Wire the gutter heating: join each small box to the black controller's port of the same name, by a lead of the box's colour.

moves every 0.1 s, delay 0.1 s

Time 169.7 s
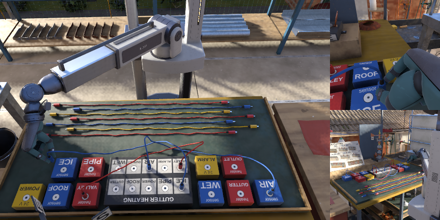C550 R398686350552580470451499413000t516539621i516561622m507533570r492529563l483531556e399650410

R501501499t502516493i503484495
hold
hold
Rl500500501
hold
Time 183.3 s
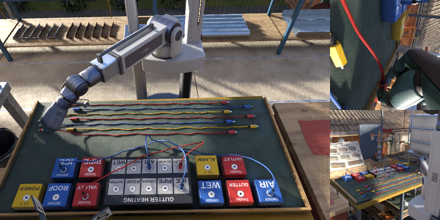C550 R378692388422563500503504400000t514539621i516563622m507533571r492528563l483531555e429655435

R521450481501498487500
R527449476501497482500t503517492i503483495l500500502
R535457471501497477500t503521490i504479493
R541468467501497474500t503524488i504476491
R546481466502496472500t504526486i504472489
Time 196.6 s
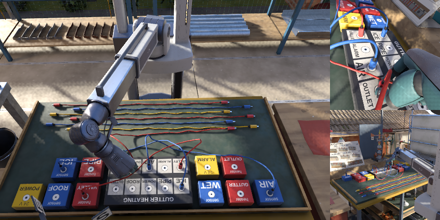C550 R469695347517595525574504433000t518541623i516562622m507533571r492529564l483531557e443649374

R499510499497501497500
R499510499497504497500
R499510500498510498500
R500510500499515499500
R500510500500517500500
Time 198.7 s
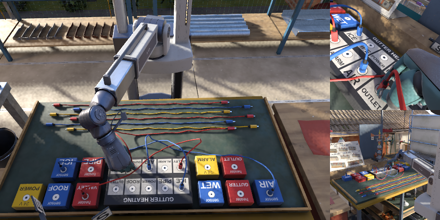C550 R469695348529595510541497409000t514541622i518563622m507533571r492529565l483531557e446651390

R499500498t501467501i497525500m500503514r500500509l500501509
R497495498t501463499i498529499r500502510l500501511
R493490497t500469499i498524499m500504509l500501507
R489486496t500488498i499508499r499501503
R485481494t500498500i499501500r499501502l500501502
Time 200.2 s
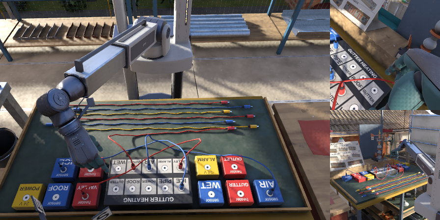C550 R449668339529595509541497409043t515505622i515590622m507536587r491532579l481532570e428628381

hold
R500500500
R502499499500499501500t500501500i500498500
R511494496498497505500t500504500i500495501
R523490493496495509500t500508500i500492501
R533492493495491512500t500510500i500490501
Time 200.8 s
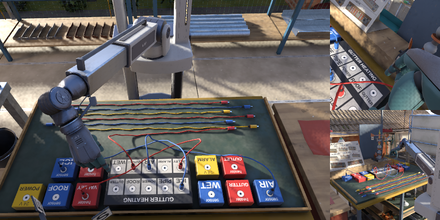C550 R454666338522597507545497411037t515508622i515586623m507536587r491532579l481532570e434624380

R539496494493486514500t500508500i500489500
R543498496492482514500t500506500i500491500
R546498498491480513500t500504500i500493500
R546498500490478512500t500505500i500494500
R545499502490476510500t500506500i500493500
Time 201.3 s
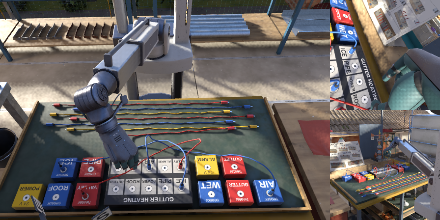C550 R477664336496600494573499431020t515519622i515572623m507536587r491532579l481532570e459621379

R545500503490476508500t500507500
R545500504490476507500t500508500
R544500506490475506500t500504500i500498500
R544500507490475505500t500504500i500499500
R544501509490475503500t501505498i501494499m500500499r500499498l501500500
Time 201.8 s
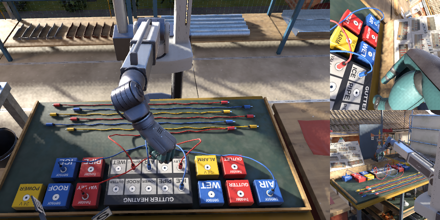C550 R501664339491595471596501472009t515527622i515566623m507536587r491532579l481532570e478622381

R544501511490475502500t500501500i499500500m499500500r500500499
R543501513490475500500t500501500i500501500
R543501515490474499500m500500501
R542502518490474499500
R542503521491474498500
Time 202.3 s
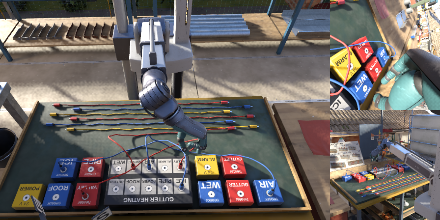C550 R526664346509587452598502521007t515529622i515566623m506536587r491532578l482532570e493625385

R540504523492474497500
R539505525492474497500
R537507528493474496500
R535509531493474495500
R532511533494474494500
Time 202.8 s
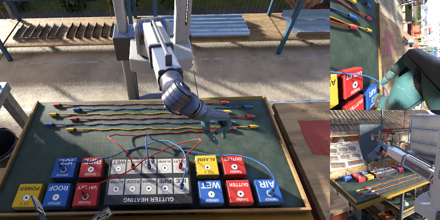C550 R549667361539577450576503564007t515529622i515566623m506536587r491532578l482532570e505630390

R530514535495474494500
R527518537495473493500
R524523539496473493500
R519527540497474493500
R516531540498474493500
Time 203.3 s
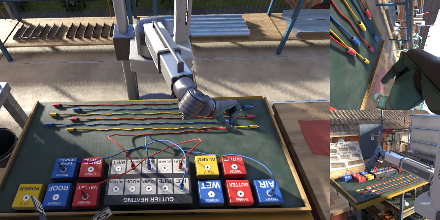C550 R565677384569566470537504593007t515529622i515566623m506536587r491532578l482532570e515644395

R511533533499478495500
R507533524500484496500
R503527514500490497500
R500519507500495499500
R499511503
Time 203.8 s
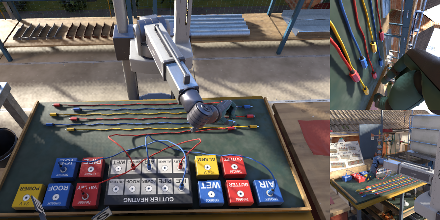C550 R569692396579560489511504599007t515529622i515566623m506536587r491532578l482532570e520659397

hold
hold
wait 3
R498499499
hold
hold
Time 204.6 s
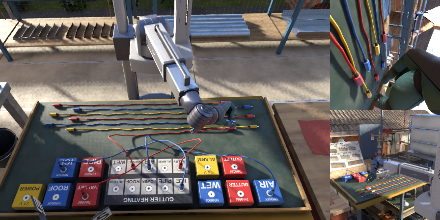C550 R569693397579561489511504599007t515529622i515566623m506536587r491532578l482532570e520659398

hold
R499511500501504500500
R498523501501507500500
R498524501500507500500
R498519500500505500500
R499514500
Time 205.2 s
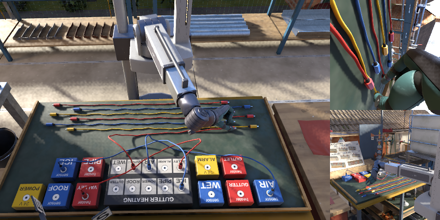C550 R569702397577561482520503598007t515529622i515566623m506536587r491532578l482532570e518667401

R499509499500501500500
R499506499
R499504500
R499502500
hold
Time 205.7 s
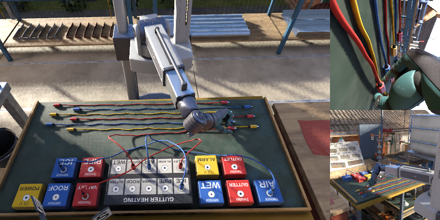C550 R569706397577561481521503598006t515529622i515565622m506536587r491532578l482532570e518670402

hold
Rt500503500
Rt500505500i500499500
hold
Rt500504500
Rt499504500i500498500
Ri500498500
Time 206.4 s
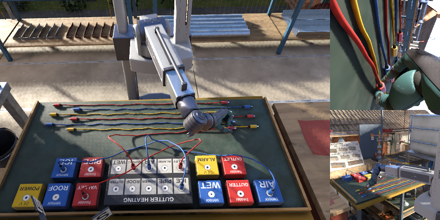C550 R569706397577561481521503598001t515535622i515565623m506536587r491532578l482532570e518670402

Rt500504500i501497499
Rt501499500i501495499
Rt501505498i501494499m500500499
Rt502519491i503479494m500499496r500499496l501500498
Rt504531483i506467487m500498496l501499496
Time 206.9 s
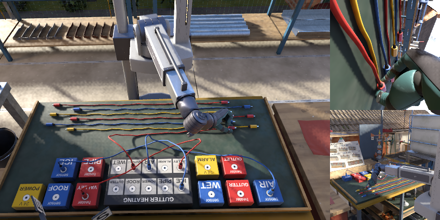C550 R569706397577561481521503598000t515537622i515564622m506536586r491532578l482532570e518670402

Rt505532481i507463484m500498496r500499496l502499496
Rm500498496r500499496l502499496
Rt506529483m500498496r500499496l502500496
Rm500498496r500499496l501499496
Rm500498496r500499496l501499496
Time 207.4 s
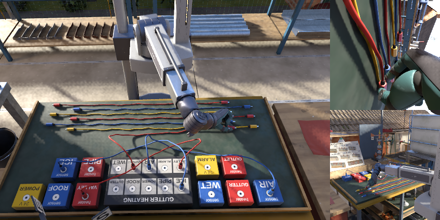C550 R569706397577561481521503598000t514541620i516563622m506535582r491530573l484531563e518670402

Rt506530483m500499496r500499496l500500497
Rm501499496r500499496l500500498
Ri507463483m501499496r500499496l500500498
Rt506530482m500499496r500500496l500501498
Rm500499496r500500496
Rm500499496r500500496
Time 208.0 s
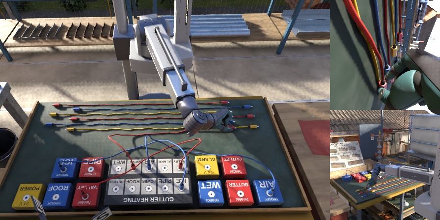C550 R569706397577561481521503598000t514541620i516563622m507534576r492529566l483531557e518670402

Rm500499496
Rm500499496r500500497
Rm500499496
R498500498
R498499498
R498498499
R499497499
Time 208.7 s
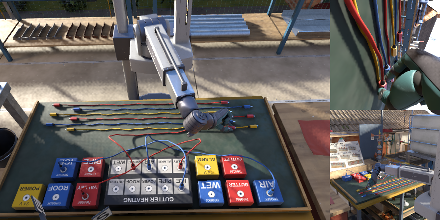C550 R568705397577561481521503598000t514541620i516563622m507532571r492529564l483531556e518670402

R499496499
R499493499
R498490500
R497487500
R497488499
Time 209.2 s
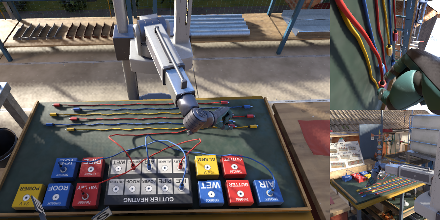C550 R568701397577561481521503598000t514541620i516563622m507532570r492529564l483531556e518666402

hold
hold
R499500499
hold
R496492499
R492480498500502500500
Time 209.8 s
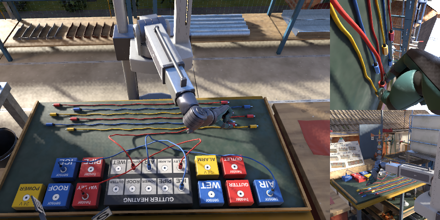C550 R568699397577561481521503598000t514541620i516563622m507532570r492529564l483531556e517664402

R491467496500505500500
R492456492500510500500
R494451488500516501500
R496449483501522503500
R497456480502526504500
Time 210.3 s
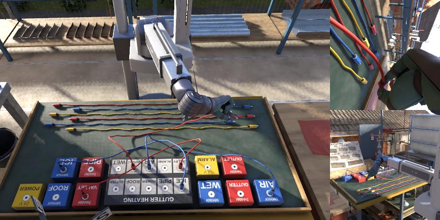C550 R564678392570563467540504592000t514541620i516563622m507532570r492529564l483531556e512643406

R498468479503528505500
R498479478504528506500
R498487478506527507500
R499493478508527507500
R499496478510526507500
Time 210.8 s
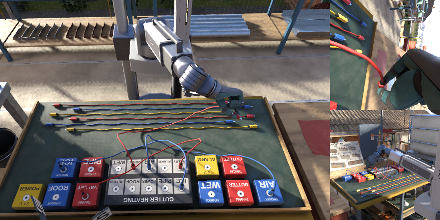C550 R562665380538574445579505561000t514541620i516563622m507532570r492529564l483531556e516630411

R499498478512525507500
R499498478513525507500
R499498478514524506500
R499499478516523504500
R498499478517522502500
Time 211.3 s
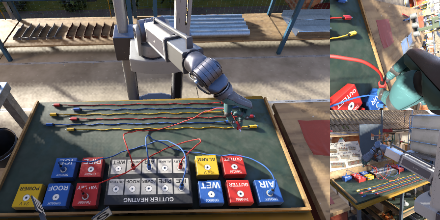C550 R561664368503590456598507520000t514541620i516563622m507532570r492529564l483531556e525622402

R497500478518522502500
R496501479518522501500
R496501479519521499500
R496502480519520497500
R496503480519520495500
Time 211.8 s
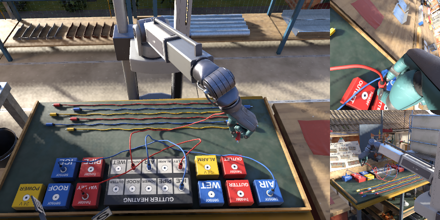C550 R559665358490599492598508482000t514541620i516563622m507532570r492529564l483531556e527620384

R494504480519520494500
R494506480519519492500
R494508481519519491500
R493509482519519490500
R493512483518518488500
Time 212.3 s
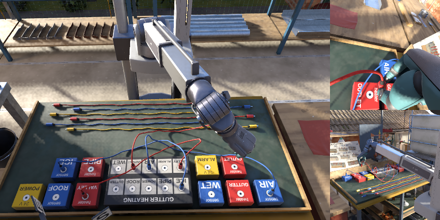C550 R558668349507595529586509450000t514541620i516563622m507532570r492529564l483531556e520626367

R493516484518518487500
R493523487514515489500
R496532492508510493500
R497534496504505496500
R499527499
